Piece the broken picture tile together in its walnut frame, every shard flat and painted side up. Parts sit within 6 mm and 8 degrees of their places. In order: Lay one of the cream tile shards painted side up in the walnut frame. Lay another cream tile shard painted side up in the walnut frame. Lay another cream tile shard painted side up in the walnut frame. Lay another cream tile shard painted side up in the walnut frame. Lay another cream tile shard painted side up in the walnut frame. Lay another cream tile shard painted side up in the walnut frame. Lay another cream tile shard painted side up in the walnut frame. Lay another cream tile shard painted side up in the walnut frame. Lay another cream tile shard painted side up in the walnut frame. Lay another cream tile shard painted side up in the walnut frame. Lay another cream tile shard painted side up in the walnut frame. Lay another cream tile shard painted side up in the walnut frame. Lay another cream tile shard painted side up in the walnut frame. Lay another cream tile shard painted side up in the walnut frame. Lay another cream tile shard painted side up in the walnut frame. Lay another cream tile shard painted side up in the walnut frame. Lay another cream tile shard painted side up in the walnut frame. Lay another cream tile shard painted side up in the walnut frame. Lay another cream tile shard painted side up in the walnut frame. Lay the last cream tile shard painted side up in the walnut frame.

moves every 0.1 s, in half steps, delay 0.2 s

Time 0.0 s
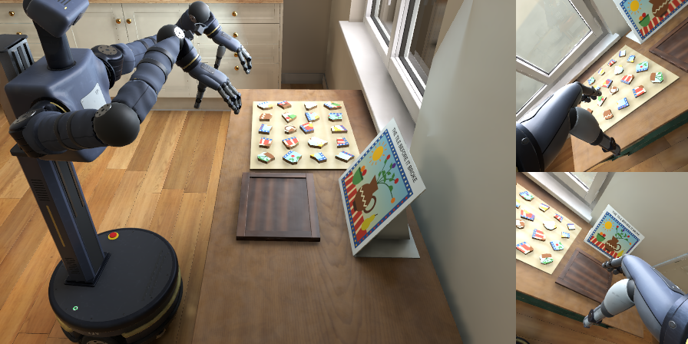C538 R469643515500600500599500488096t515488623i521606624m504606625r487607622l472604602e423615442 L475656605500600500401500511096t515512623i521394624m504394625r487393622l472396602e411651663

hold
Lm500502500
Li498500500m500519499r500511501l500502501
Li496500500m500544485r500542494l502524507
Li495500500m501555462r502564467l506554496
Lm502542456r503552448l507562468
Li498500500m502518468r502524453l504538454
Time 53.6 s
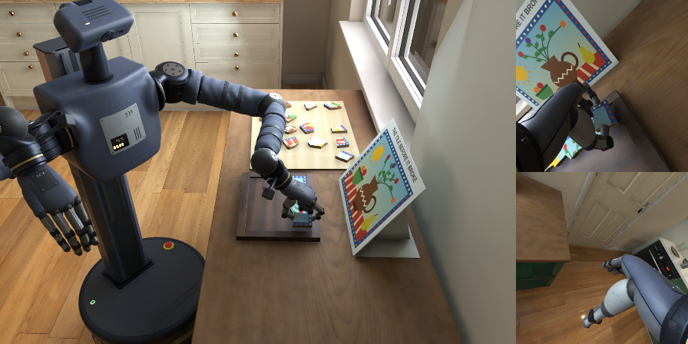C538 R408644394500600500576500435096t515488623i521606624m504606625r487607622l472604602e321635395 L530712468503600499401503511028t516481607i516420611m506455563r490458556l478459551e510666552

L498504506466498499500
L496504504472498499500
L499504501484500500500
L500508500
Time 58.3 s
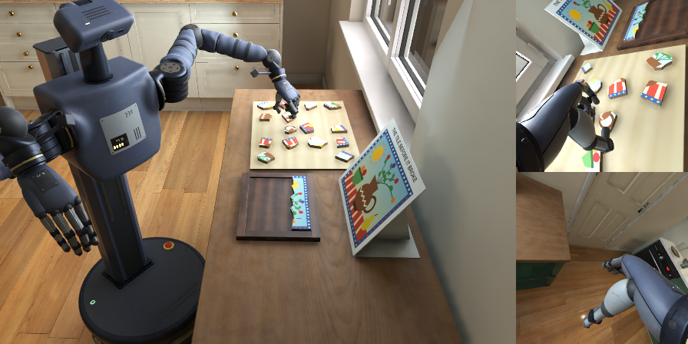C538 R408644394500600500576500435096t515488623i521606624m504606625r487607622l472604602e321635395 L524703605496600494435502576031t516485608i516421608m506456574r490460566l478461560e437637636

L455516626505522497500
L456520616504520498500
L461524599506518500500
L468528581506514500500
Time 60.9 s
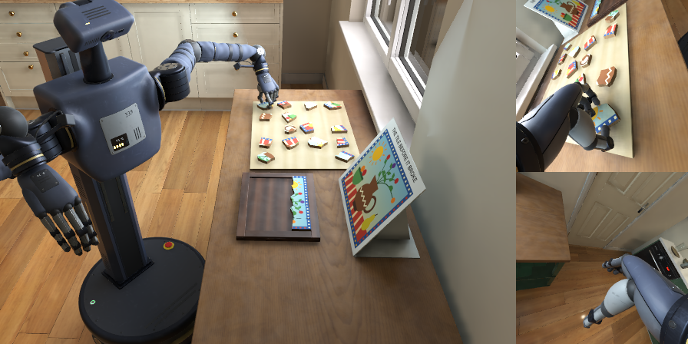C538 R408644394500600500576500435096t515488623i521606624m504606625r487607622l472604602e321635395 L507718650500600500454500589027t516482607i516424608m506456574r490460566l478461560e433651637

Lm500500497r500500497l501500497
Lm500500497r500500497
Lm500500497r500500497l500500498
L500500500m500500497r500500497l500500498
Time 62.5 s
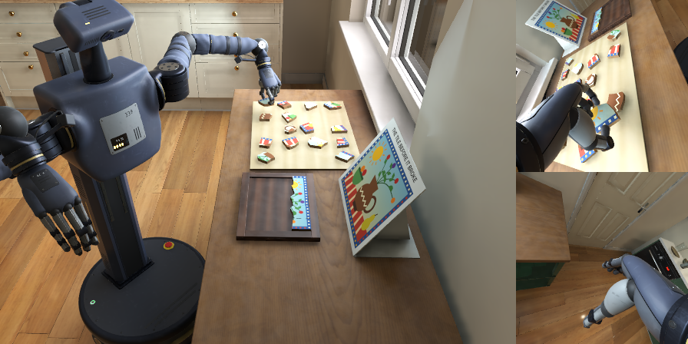C538 R408644394500600500576500435096t515488623i521606624m504606625r487607622l472604602e321635395 L508706635500600501461499592027t517482607i516424608m506455562r490458556l478459551e428644637

L511498370500516500500
L511500370500518500500
L513500370499518499500
L512500372499516499500
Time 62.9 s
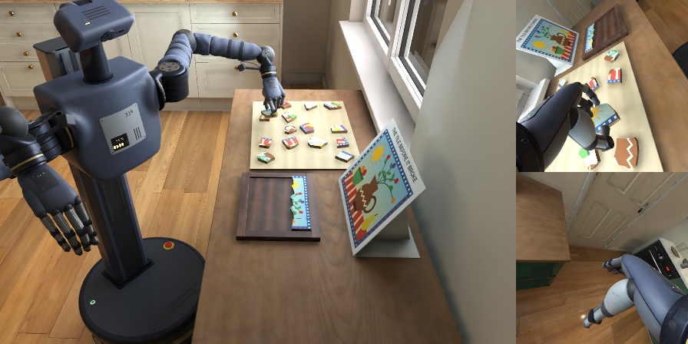C538 R408643394500600500576500435096t515488623i521606624m504606625r487607622l472604602e321635395 L511704607500600501472499596027t517482607i516424608m506455562r490457556l478459551e431642637

L511500370497516500500
L511500370499516499500
L512498372499516499500
L512500372500516500500
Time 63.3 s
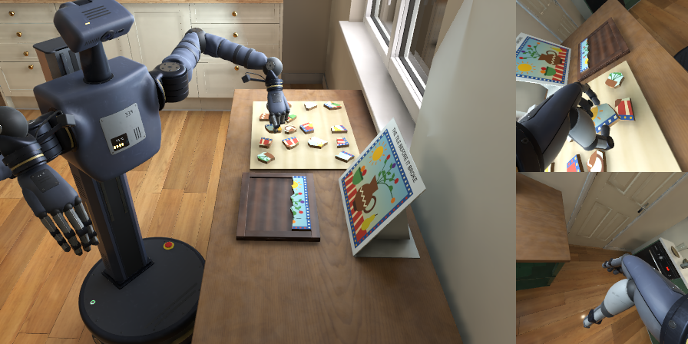C538 R408644394500600500576500435096t515488623i521606624m504606625r487607622l472604602e321635395 L513704579500600500485500599027t517482607i516424608m506455562r490457556l478459551e443640636

L512504372500516500500
L512506372499516499500
L511510379499516499500
L510516389499514499500
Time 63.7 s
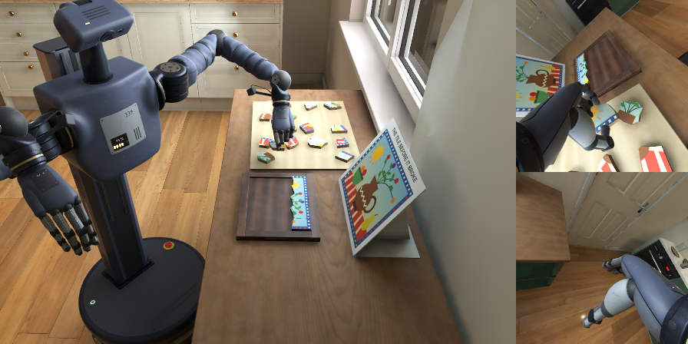C538 R408644394500600500576500435096t515488623i521606624m504606625r487607622l472604602e321635395 L516705551500600501497499600027t517482607i516424608m506455562r490457556l478459551e464641630

L508520406499512499500
L505520425499510499500
L504520447499506499500
L502520467500504500500t499494498
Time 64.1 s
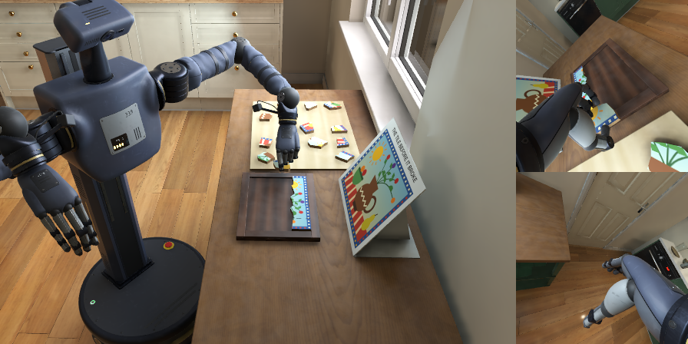C538 R408644394500600500576500435096t515488623i521606624m504606625r487607622l472604602e321635395 L518708527500600500508500600027t517482607i516424608m506455562r490457556l478459551e484644617

L502512486
hold
L500498500499500499500
hold
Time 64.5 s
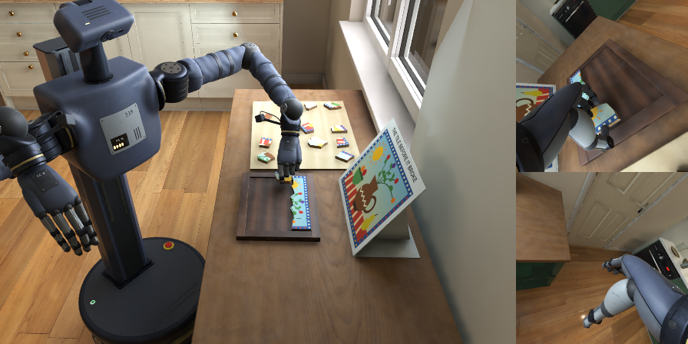C538 R408644394500600500576500435096t515488623i521606624m504606625r487607622l472604602e321635395 L519712519500600501511499599027t516482607i516424608m506455562r490457556l478459551e490646611

L497500500
L497504500
L500508500500498503500
L500510500
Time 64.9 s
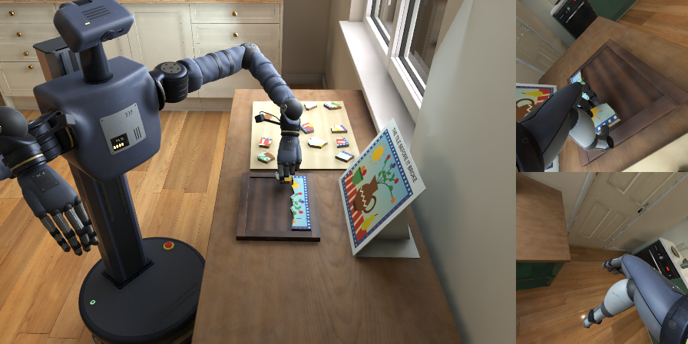C538 R408644394500600500576500435096t515488623i521606624m504606625r487607622l472604602e321635395 L519712519501600500511500599027t516482607i516424608m506455562r490457556l478459551e490646611

L500510500
L500510500
L500508497
L500506497
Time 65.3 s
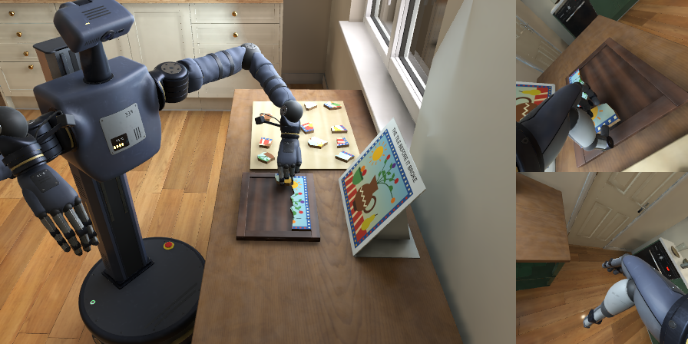C538 R408644394500600500576500435096t515488623i521606624m504606625r487607622l472604602e321635395 L519714519499600500511500599027t516482607i516424608m506455562r490457556l478459551e491646611

L501506499
L504506501
L507506504
L509506505
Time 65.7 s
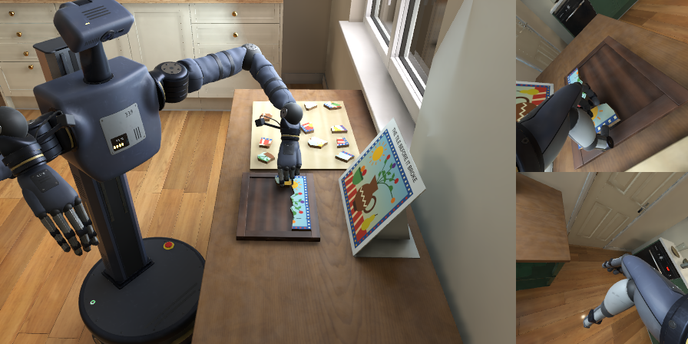C538 R408644394500600500576500435096t515488623i521606624m504606625r487607622l472604602e321635395 L519716518499600500511500599027t516482607i516424608m506455562r490457556l478459551e491646610

L507504504
hold
hold
hold
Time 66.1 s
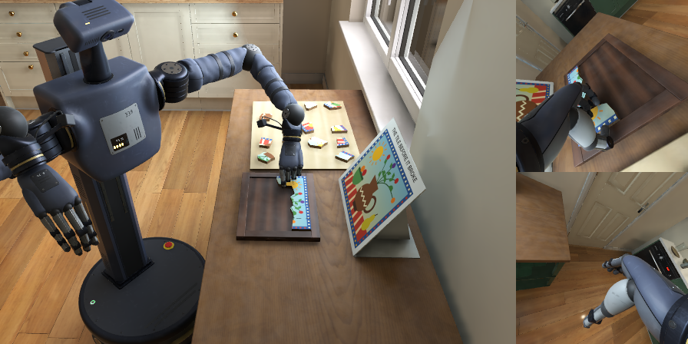C538 R408644394500600500576500435096t515488623i521606624m504606625r487607622l472604602e321635395 L520717519499600500511500599027t516482607i516424608m506455562r490457556l478459551e491646610

Lt500497499i501504499
Lt500499500i500501500
Lt500501500i500499500
Lt499501500
hold
Lt500501500m500501504r500501502l500501502
Lm500502507r500502506l500501503
L499492499m500501508r500501504
L500476500m500500506r500503504l501501505
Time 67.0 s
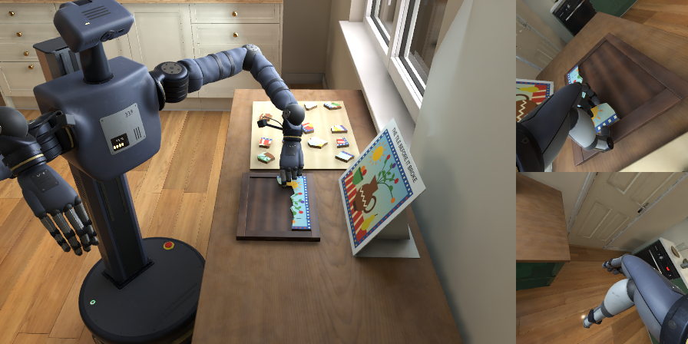C538 R408644394500600500576500435096t515488623i521606624m504606625r487607622l472604602e321635395 L521717519499600500511500599029t516483607i516423608m506456565r490457557l478459552e492646610

L503462505500502500500m500500505r500502504
L511460518500504500500m500500503l501501504
L521464534500508500500t499503502i499497502m500500502l500500502
L533466556500512500500r500500502l500500502
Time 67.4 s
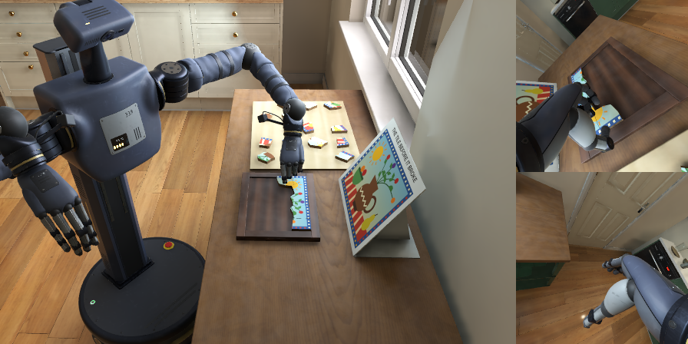C538 R408644394500600500576500435096t515488623i521606624m504606625r487607622l472604602e321635395 L521711520499600500512500599028t516483607i516423608m506457573r490461563l479461557e491646611

L544470577500516500500l500500501
L557476596500520500500r500499501
L565488608500522500500r500499501
L570500618500524500500
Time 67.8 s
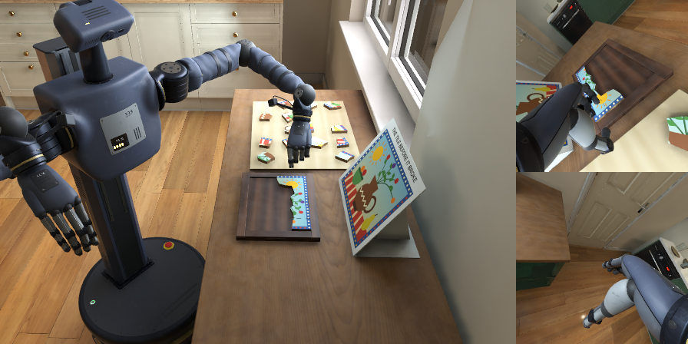C538 R408644394500600500576500435096t515488623i521606624m504606625r487607622l472604602e321635395 L529705534500600500521500598033t515486609i515420610m506457574r490461565l479461560e487644614

L570512618501526501500
L565520611501524501500
L558524597503522500500
L549526583501518499500
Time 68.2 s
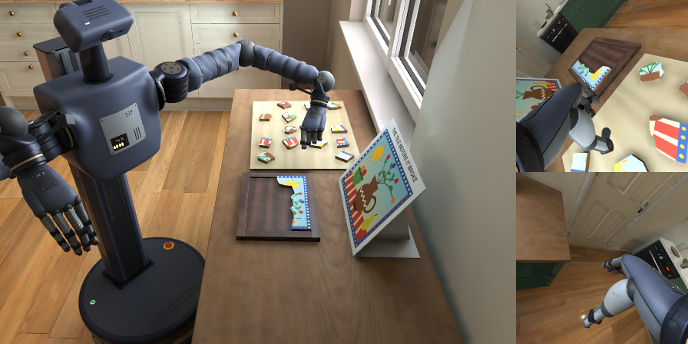C538 R408643394500600500576500435096t515488623i521606624m504606625r487607622l472604602e321635395 L544705558500600499538501592033t515486609i515420610m506457574r490460566l479461560e487644614

L538528563503514500500e530508466
L525530544503510500500e524508470
L516524525e519506479
L506512511503502500500
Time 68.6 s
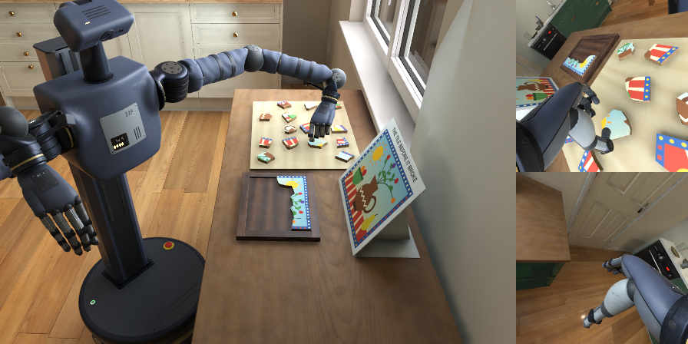C538 R408643394500600500576500435096t515488623i521606624m504606625r487607622l472604602e320634395 L553710575500600499549501587033t515486609i515420610m506457574r490460566l479461560e493647608

hold
hold
hold
L501512499
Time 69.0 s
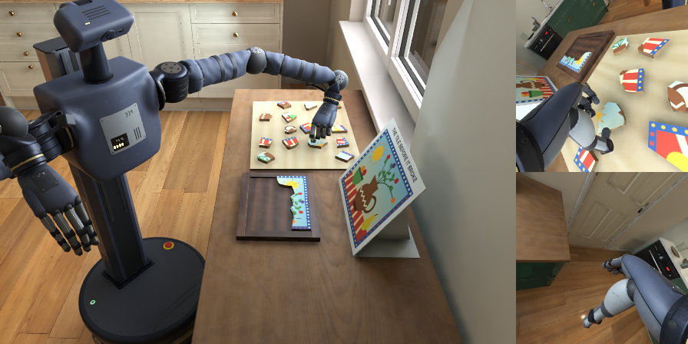C538 R408644394500600500576500435096t515488623i521606624m504606625r487607622l472604602e321634395 L554713577500600500551500586033t515486609i515420610m506457574r490460566l479461560e496647605

L501522499500502500500
L500522500
L500518500
L500512500
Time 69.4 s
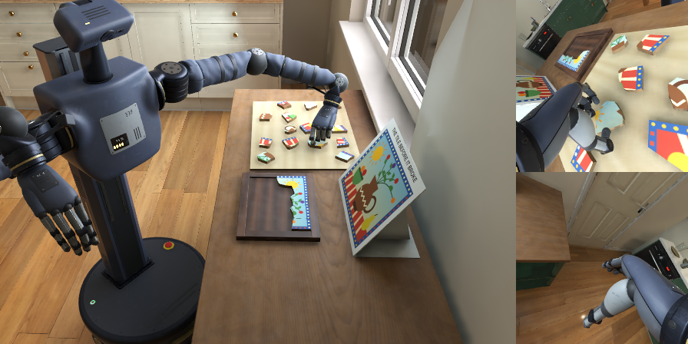C538 R408644394500600500576500435096t515488623i521606624m504606625r487607622l472604602e321634395 L555716577500600500552500586033t515486609i515420610m506457574r490460566l479461560e496648604

L500506500
L500502500
hold
Lt501496498i501504498
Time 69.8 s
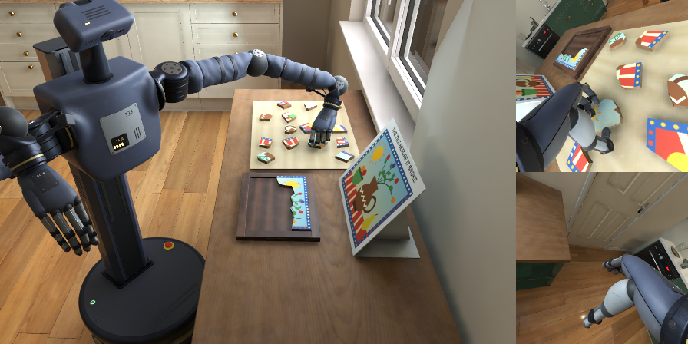C538 R408644394500600500576500435096t515488623i521606624m504606625r487607622l472604602e321634395 L555718577500600500551500586033t515486609i515420610m506457574r490460566l479461560e497649603

Lt501495498i501505498
hold
Lt500501500i500499500
Lt500498500i500502500m500500499r500500499l500500499
Lt500497500m500500497r500500497l500500497
Li500503499
Lm500500497r500500497
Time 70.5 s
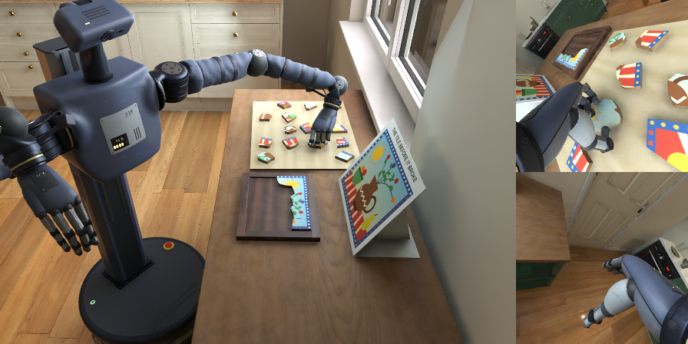C538 R408644394500600500576500435096t515488623i521606624m504606625r487607622l472604602e321634395 L555718577500600500551500586029t516484608i516423608m506457573r490460566l479461559e497649603

Lm500500497r500500497l501499498
Lt501496498i501504498m500500497
Lr500499498l500499498
Lt501494498i501506498m500500498
hold
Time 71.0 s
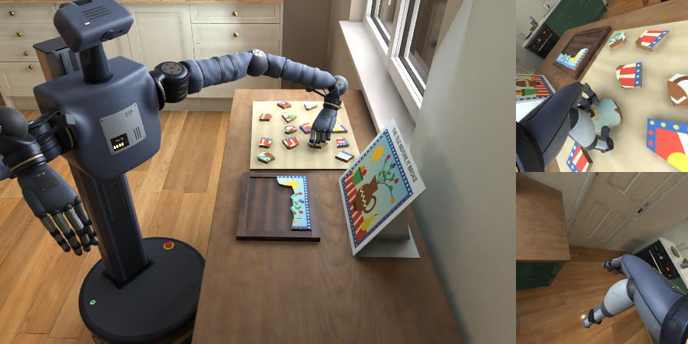C538 R408644394500600500576500435096t515488623i521606624m504606625r487607622l472604602e321634395 L555718577500600500551500586029t516483608i516423608m506456569r490460561l479460555e497649603

Lt500494498i501508498m500499498r500499498l500499498
L500498500
Lt499493498m500500497r500499497l500499498
L500494500
L499490499m500499497r499499498l500500498
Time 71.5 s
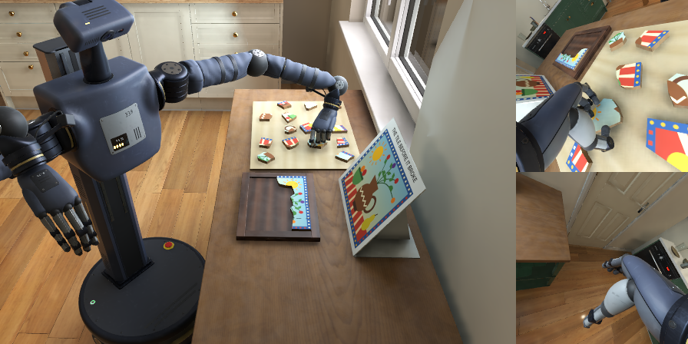C538 R408644394500600500576500435096t515488623i521606624m504606625r487607622l472604602e321634395 L555718577500600500551500586029t517483607i516422608m506456566r490458559l478459553e497649603

L499482499
L499472499500498500500
L495466490500490500500
L487464478500482500500
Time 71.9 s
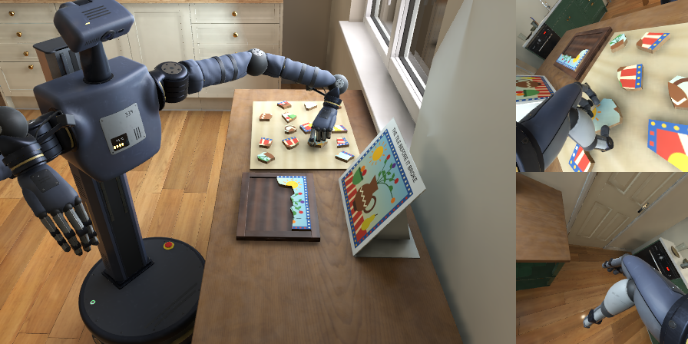C538 R408644394500600500576500435096t515488623i521606624m504606625r487607622l472604602e321634395 L555716577500600500551500586029t516482607i516422608m506455563r490457557l478458551e496648604

L479464460500468500500
L471466445500454500500
L461472426500438500500
L455482415500428500500
